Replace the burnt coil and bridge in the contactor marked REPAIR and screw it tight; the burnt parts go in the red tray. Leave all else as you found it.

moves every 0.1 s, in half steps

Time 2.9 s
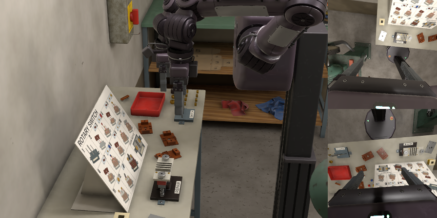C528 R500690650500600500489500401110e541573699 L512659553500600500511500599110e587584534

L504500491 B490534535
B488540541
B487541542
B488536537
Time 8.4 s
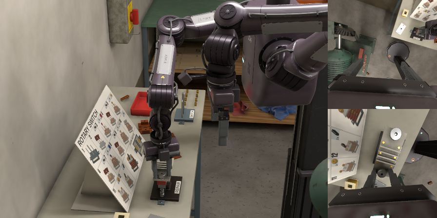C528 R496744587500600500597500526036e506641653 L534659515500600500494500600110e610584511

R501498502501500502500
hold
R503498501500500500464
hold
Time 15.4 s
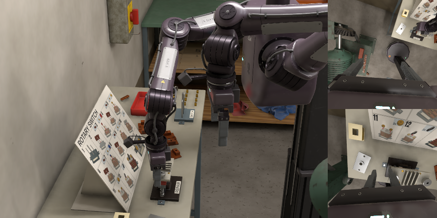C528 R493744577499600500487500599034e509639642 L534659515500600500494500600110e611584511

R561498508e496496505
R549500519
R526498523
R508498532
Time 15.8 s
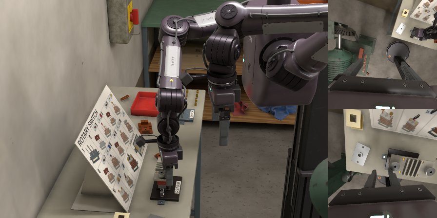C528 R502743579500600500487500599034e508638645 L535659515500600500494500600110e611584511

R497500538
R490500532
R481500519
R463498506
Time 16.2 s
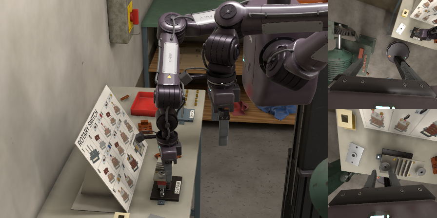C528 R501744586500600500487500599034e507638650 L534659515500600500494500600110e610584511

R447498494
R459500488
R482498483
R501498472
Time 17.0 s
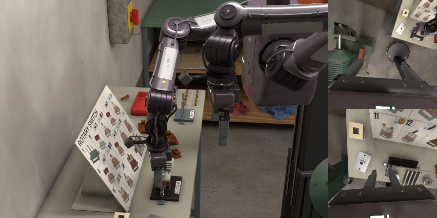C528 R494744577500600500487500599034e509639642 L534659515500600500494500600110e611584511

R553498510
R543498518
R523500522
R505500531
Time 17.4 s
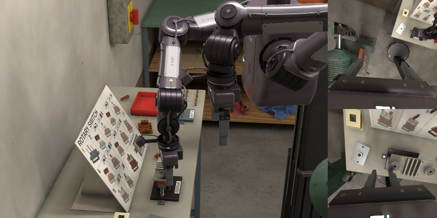C528 R502744579500600500487500599034e508639645 L534659515500600500494500600110e610584511

R497498538
R491498530
R484498520
R475498513
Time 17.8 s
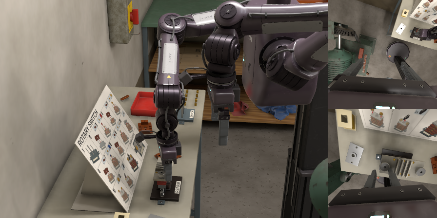C528 R500744586500600500487500599034e507638651 L534659516500600500494500600110e610584511

R472496511
R481496508e499494498
Re501490493
hold
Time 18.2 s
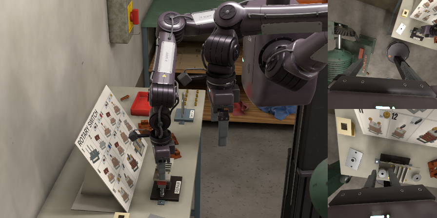C528 R496743587500600500487500599034e506637651 L534659515500600500494500600110e610584511

hold
hold
hold
R504498503
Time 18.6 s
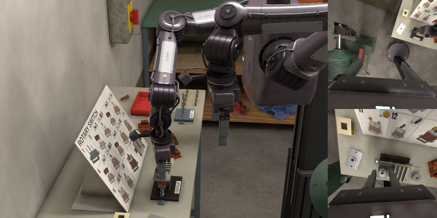C528 R496743587500600500487500599034e506637651 L534659515500600500494500600110e610584511

hold
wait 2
R504498503500500500466
hold
hold
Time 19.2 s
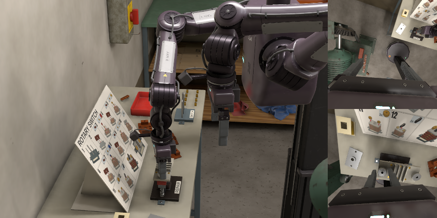C528 R497743587500600500487500599034e506637651 L534659515500600500494500600110e610584511

hold
hold
hold
R501498502500476500500
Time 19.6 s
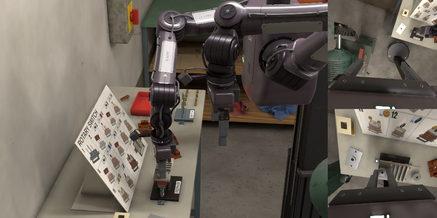C528 R497743587500600500485500599025e506637651 L534659515500600500494500600110e610584511

R501496502501430502500
R501494502501398502500
R501494502500390500500e502482492
R501496502499414498500
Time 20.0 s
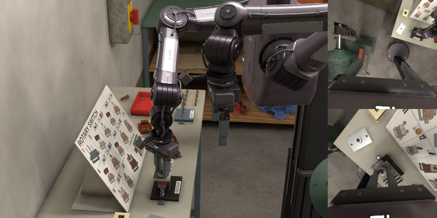C528 R497742587500600501423499564025e507632648 L534659515500600500494500600110e610584511

R501498502497460499500
R503498501498490501500
hold
hold
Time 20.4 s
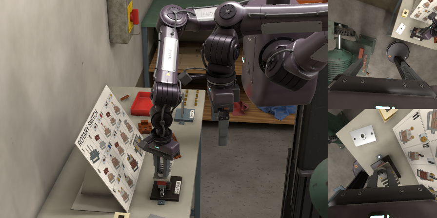C528 R496742587500600500417500556025e507631648 L534659515500600500494500600110e610584511

R503486501
R503474505
R499466523500504500500
R495468550500508500500
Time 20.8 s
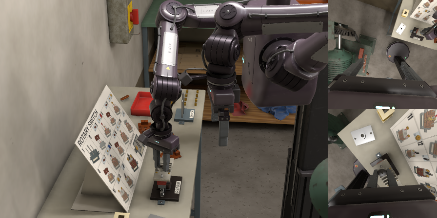C528 R496737590499600500418499558025e507628651 L534659515500600500494500600110e610584511

R488476579500514500500
R485488603500518500500
R482502614500520500500
R484516615499518498500
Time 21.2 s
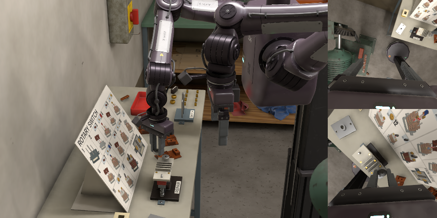C528 R492736612499600500427500568025e504624670 L534659516500600500494500600110e610584511

R486532610500518500500
R487544602500518500500e506514567
R486562589500516500500e506542558
R488576575500512500500e509582563
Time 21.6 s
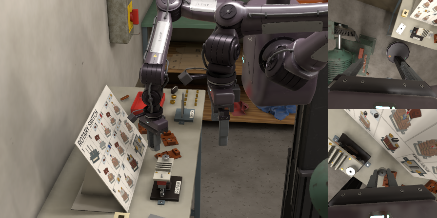C528 R489748633500600500436500577025e506629687 L534659515500600500494500600110e610584511

R493586554500508500500e511598546
R497586533501506502500e508582516
R500566513501502502500
R502542504
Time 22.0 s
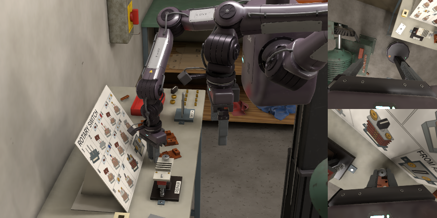C528 R487764639500600500438500579025e507646693 L534659516500600500494500600110e610584511

R502520499
R502512499
hold
hold
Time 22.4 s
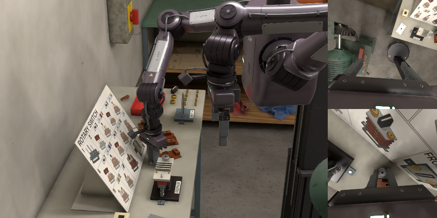C528 R488767639500600500438500579025e507648692 L534659515500600500494500600110e611584511

hold
hold
R502500504500500500513
hold
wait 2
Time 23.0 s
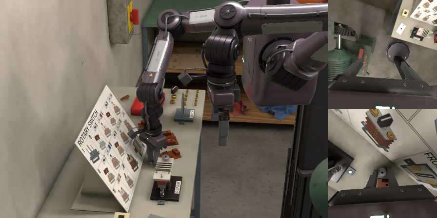C528 R488767639500600500438500579034e507648692 L534659515500600500494500600110e610584511

hold
hold
R503496501
R503482501
R502464499500504500500
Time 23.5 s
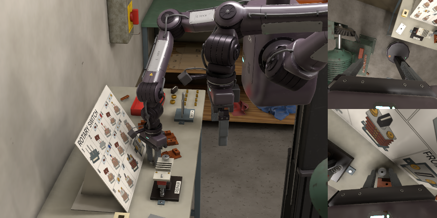C528 R488765639500600500438500579038e507647692 L534659515500600500494500600110e610584511

R505436493500518500500
R510414485500536500500
R516412471500566500500
R523424458500592500500e497486495
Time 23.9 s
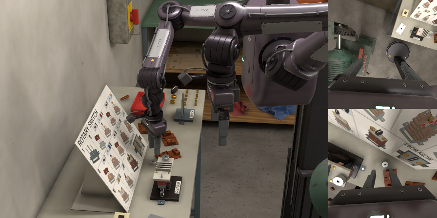C528 R489749635500600500464500593038e508641696 L534659515500600500494500600110e610584511

R525440453500604500500e495498487
R524456451500608500500e494510480
R525468453499608498500e493514474
R523476454499608498500e491506466
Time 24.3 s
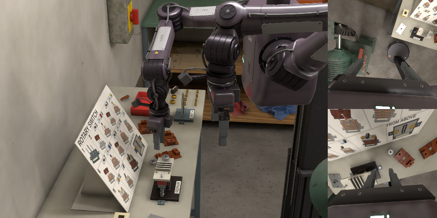C528 R494738624500600500542500591038e507642692 L534659515500600500494500600110e610584511

R525484453500606500500e488488456
R524492456500602500500e489486454
R520504465500584500500e493502461
R515514476500560500500e496506471
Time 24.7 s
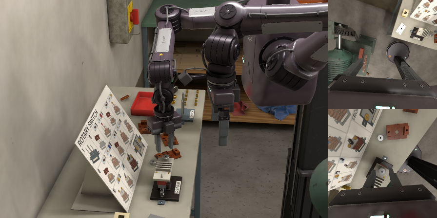C528 R499737614500600500592500540038e505641683 L534659515500600500494500600110e610584511

R508522489500532500500e497500477
R504526498
R502526504
R502522504
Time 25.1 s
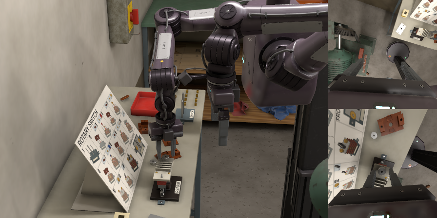C528 R500742613500600500597500526038e504642679 L534659515500600500494500600110e610584511

R501512502
hold
hold
hold
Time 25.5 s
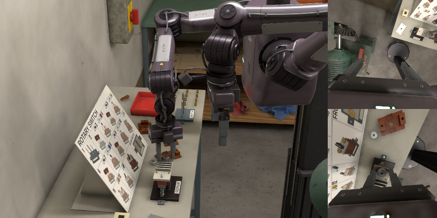C528 R500744613500600500596500526038e504643679 L534659515500600500494500600110e610584511

R504498503498500501462
hold
R502500504500500500500
hold
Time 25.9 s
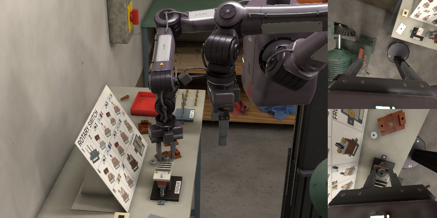C528 R500744613500600500596500526029e504643680 L534659515500600500494500600110e610584511

hold
R505498502
R505498502500494500500
R505498502500460500500
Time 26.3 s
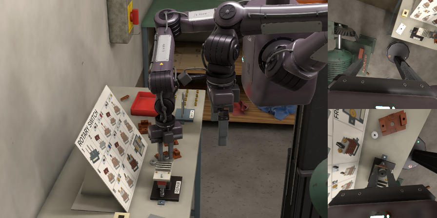C528 R499744613499600500595501531023e504643680 L534659515500600500494500600110e610584511

R505498502500424500500
R505498502500408500500e497470486
R505498502500404500500
R505498502500404500500
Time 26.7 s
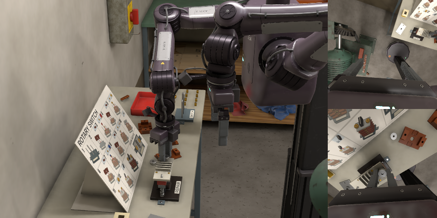C528 R499744613500600499554501584023e504638677 L534659515500600500494500600110e611584511

R505498502502404499500
R505498502502404499500e498466476
R506498503500410500500
R506498503500444500500
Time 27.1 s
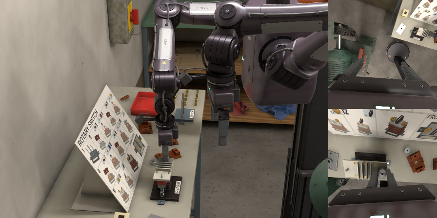C528 R499744613500600499492501600023e504631674 L534659515500600500494500600110e610583510

R506498503500480500500
hold
hold
R504498503
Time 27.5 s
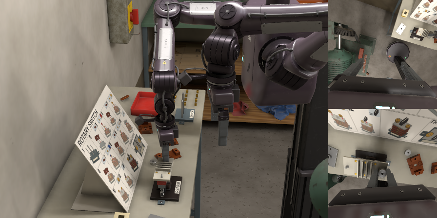C528 R499744613500600499488501599023e504631673 L534659515500600500494500600110e611584510

hold
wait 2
R501498502
hold
hold
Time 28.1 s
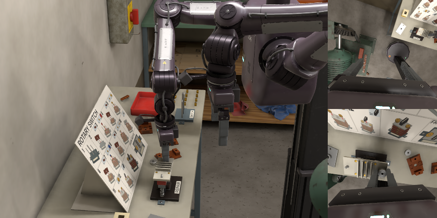C528 R499744613500600499488501599023e504631673 L534659515500600500494500600110e610583510

hold
R502498504500500500511
hold
hold
hold
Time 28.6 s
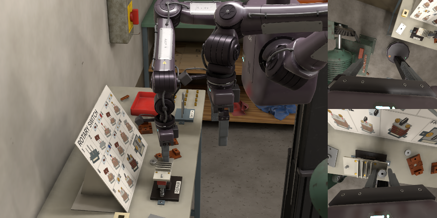C528 R499744613500600499488501599034e504631673 L534659515500600500494500600110e610583510

hold
R503498505
R504496512
R512496514
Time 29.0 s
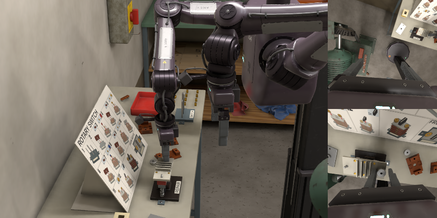C528 R499744614500600500488500599034e504630674 L534659515500600500494500600110e610583510

R525498509
R529498512
R526498518
R512500527
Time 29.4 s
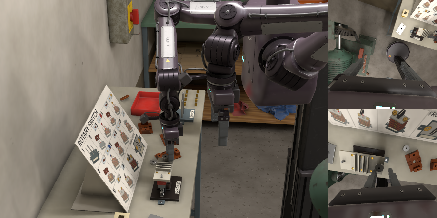C528 R504743615500600499488501599034e504630677 L534659515500600500494500600110e610584510

R502500538
R493500538
R488500524
R473500510
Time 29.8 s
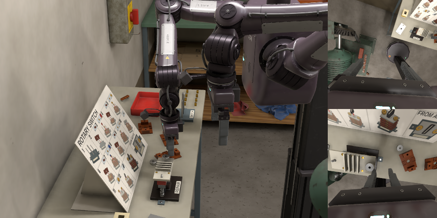C528 R503743622500600499488501599034e504630682 L534659516500600500494500600110e610583510

R452498499501500502500
R449500489
R468500483
R489500474
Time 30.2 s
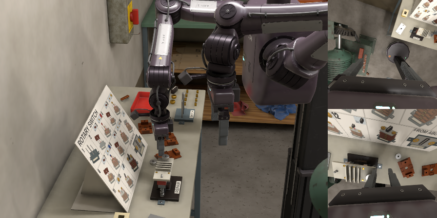C528 R494743621500600500488500599034e504630680 L534659516500600500494500600110e610583510

R503500462
R514498463
R523498474e498498476
R538500491
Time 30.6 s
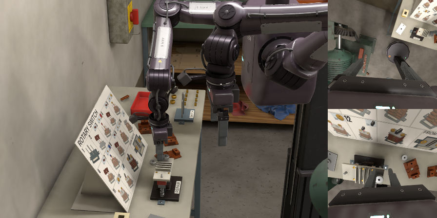C528 R494743614499600500488500599034e504630674 L534659515500600500494500600110e611584510

R558500503
R556500515
R535500520
R514500526
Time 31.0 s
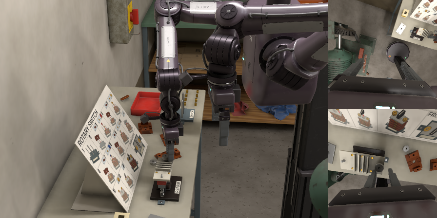C528 R504743615499600499488501599034e504630676 L534659515500600500494500600110e611583510

R502500538
R492500536
R488500524
R473498510
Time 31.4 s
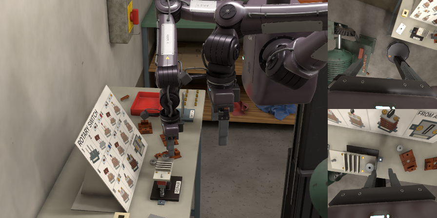C528 R503744622500600499488501599034e504629682 L534659515500600500494500600110e610583510

R452498499
R449498489
R468498483
R488498473
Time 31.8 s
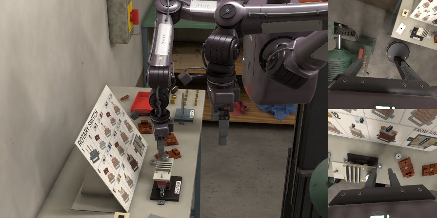C528 R494743621500600500488500599034e504630680 L534659516500600500494500600110e610583510

R503498462
R514498463
R523500474
R538500491
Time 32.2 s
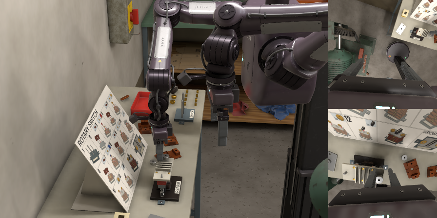C528 R494743614499600500488500599034e504631675 L534659515500600500494500600110e611584510

R558500503e500498500
R556500515
R534498521
R514500526
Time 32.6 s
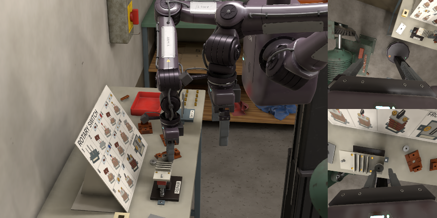C528 R504743616499600499488501599034e504630676 L534659515500600500494500600110e611583510

R501500536
R492500536
R488500524
R473500512
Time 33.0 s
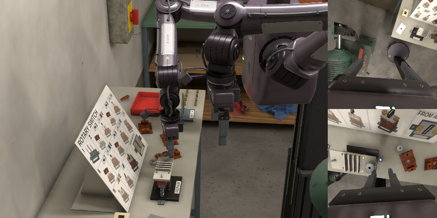C528 R503744622500600499488501599034e504629682 L534659515500600500494500600110e610583510

R452498499
R450498488
R471500484
R488500473
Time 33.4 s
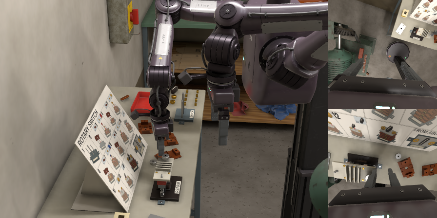C528 R494743621500600500488500599033e504629680 L534659516500600500494500600110e610583510

R503500462
R515500465
R522498477
R538498491
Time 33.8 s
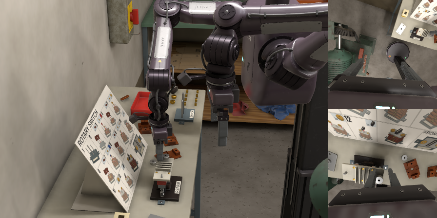C528 R494743614499600500488500599034e504631675 L534659515500600500494500600110e611584510

R558500503e500500500
R555500514e500494504
R532498517e501500506
R511500526e501498515
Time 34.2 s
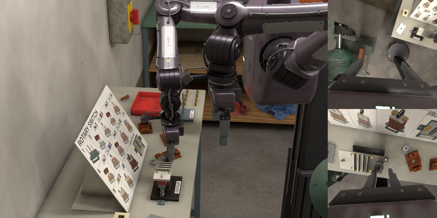C528 R504743616499600500488500599034e504630676 L535659515500600500494500600110e610583510

R500500534e502496526
R495498532
R492500523
R475500509
